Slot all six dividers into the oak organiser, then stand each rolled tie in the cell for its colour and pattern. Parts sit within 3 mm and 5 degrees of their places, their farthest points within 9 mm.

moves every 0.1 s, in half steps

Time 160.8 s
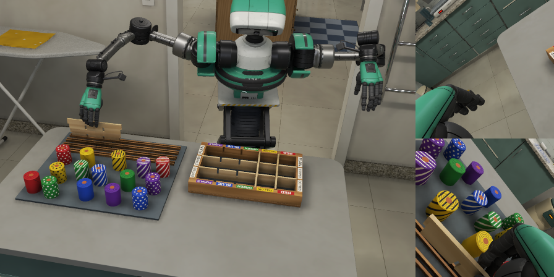C533 R395727621487599500506501400001t516539624i521556626m504554625r488551622l472551609e426671722 L641689609500600500500500600096t515512623i521394624m504394625r487393622l472396602e679683697

R606496473501468498500
R609500471501468498500
R608500469500466500500
R608500469500466500500e490518480
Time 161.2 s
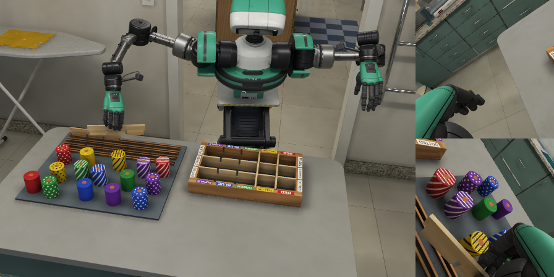C533 R418727615487599497530501405001t516539624i521556626m504554625r488551622l472551609e426672721 L641689609500600500500500600096t515512623i521394624m504394625r487393622l472396602e679683697

R605500466501466498500
R604500461501466498500
R603500459501468498500
R605500459500468500500
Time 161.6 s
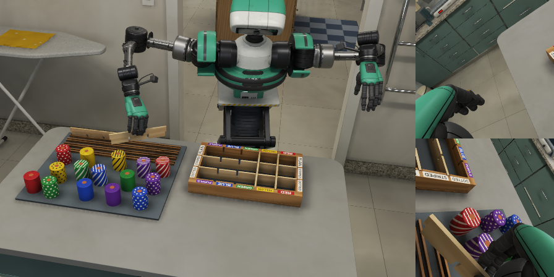C533 R440727606489599495552502414001t516539624i521556626m504554625r488551622l472551609e423677713 L641689609500600500500500600096t515512623i521394624m504394625r487393622l472396602e679683697

R604498461498468499500
R603498463498466499500
R606498468501466498500
R608500473501468498500
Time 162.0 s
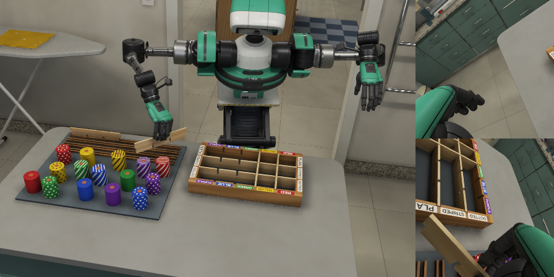C533 R462727599491599493571502430001t516539624i521556626m504554625r488551622l472551609e422685698 L641689609500600500500500600096t515512623i521394624m504394625r487393622l472396602e679683697

R607498477498468499500
R608498480498468499500t500516494i499488495m500498499
R610498480500468500500
R610500480500468500500e529534415
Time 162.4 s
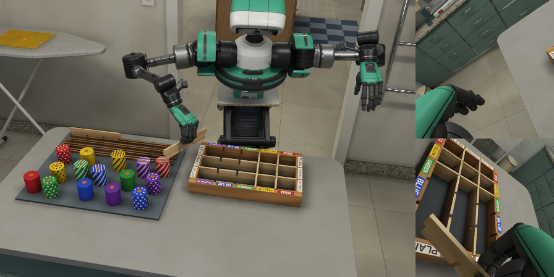C533 R486727595492599490586502448001t516539624i521555626m504554625r488551622l472551609e425694682 L641689609500600500500500600096t515512623i521394624m504394625r487393622l472396602e679683697

R608500480500468500500
R606498479498468499500
R608500480499468497500
R608500480501468498500
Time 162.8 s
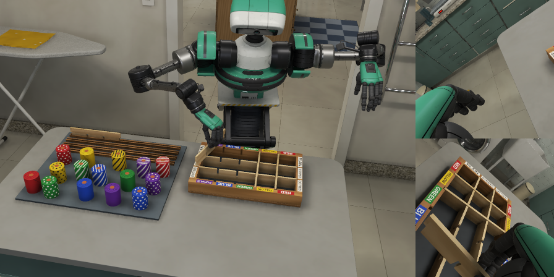C533 R509727590495599489595501470001t516539624i521555626m504554625r488551622l472551609e434700664 L641689609500600500500500600096t515512623i521394624m504394625r487393622l472396602e679683697

R609498478500466500500
R604502478498468499500
R584516484498474499500e558508446
R559530488500482500500e541508467
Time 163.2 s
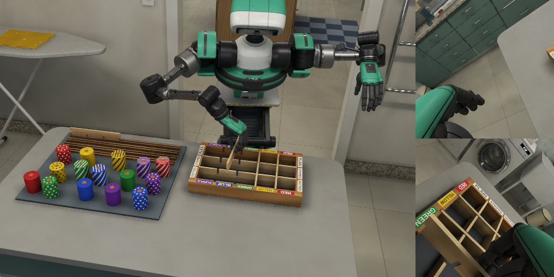C533 R528729586497599488600502491001t516539624i521555626m504554625r488551622l472551609e448703649 L641689609500600500500500600096t515512623i521394624m504394625r487393622l472396602e679683697

R532538494500490500500
R513540500
R502526501
R500508500498500499500
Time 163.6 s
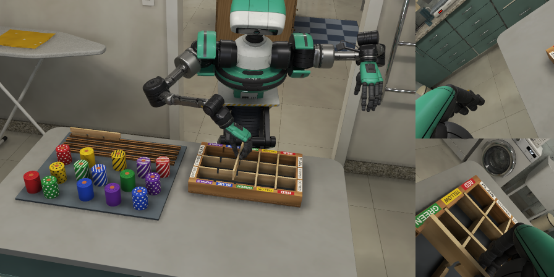C533 R531736585498599488600502494001t516539624i521555626m504554625r488551622l472551609e451706647 L641689609500600500500500600096t515512623i521394624m504394625r487393622l472396602e679683697

hold
hold
R497504501501494496500
R497508501500488494500
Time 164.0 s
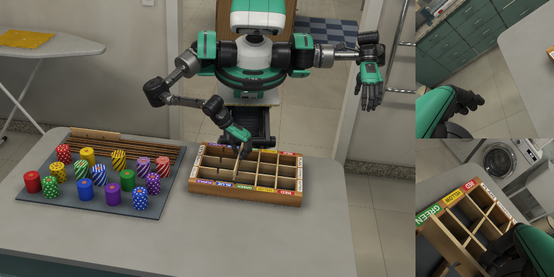C533 R531737585500599488600500497001t516539624i521555626m504554625r488551622l472551609e451706647 L641689609500600500500500600096t515512623i521394624m504394625r487393622l472396602e679683697

R498508499t499516494m500499500
R500508500501496498500
R501514503
R501518503
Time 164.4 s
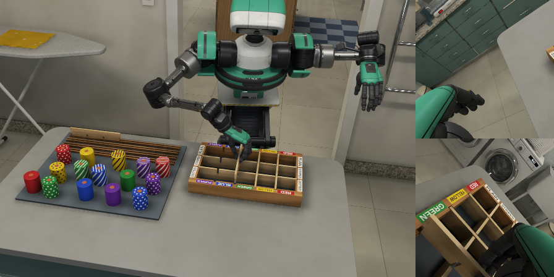C533 R531739585502599488600498500001t515539624i521556626m504554625r488551622l472551609e452708648 L641689609500600500500500600096t515512623i521394624m504394625r487393622l472396602e679683697

R500516500
R498512499
R500510500
hold
